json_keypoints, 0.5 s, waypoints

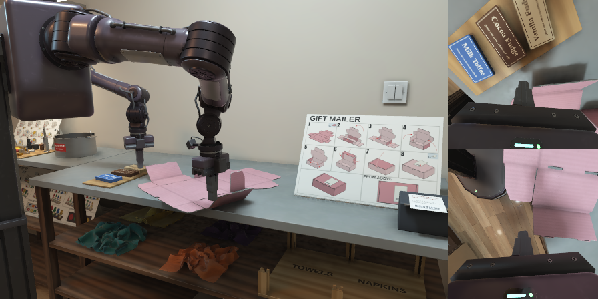R 389 -258 62, 1 -2 -100, 98 19 0, 0. L 395 252 62, 1 2 -100, 98 -22 0, 0. Base. Camera -149 -1012 378, 60 78 -19, 79 -62 -2
{"right": {"points": [388.3, -255.8, 181.9, 379.3, -260.2, 61.9, 398.9, -256.3, 62.0]}, "left": {"points": [394.6, 249.9, 181.7, 405.2, 250.2, 61.7, 385.7, 254.6, 61.7]}, "base": [0.0, 0.0, 0.000]}

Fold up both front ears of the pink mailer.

{"right": {"points": [384.4, -214.1, 143.5, 374.3, -218.5, 23.5, 394.3, -214.5, 23.4]}, "left": {"points": [390.1, 207.9, 142.9, 400.3, 207.9, 22.9, 379.5, 212.6, 23.0]}, "base": [0.3, 0.0, 0.000]}
